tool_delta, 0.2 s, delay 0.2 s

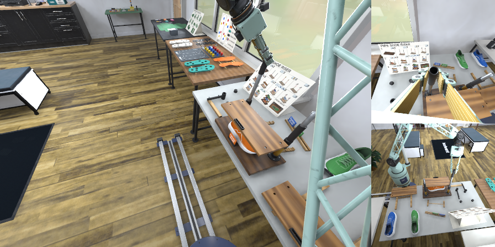R 399 286 689, 70 71 3, 4 0 -100, 28. Base. Head 37 48. Camera 731, 0 74 67, 100 0 0

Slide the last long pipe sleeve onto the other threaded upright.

R464500536500500500472 B500500500 E500500
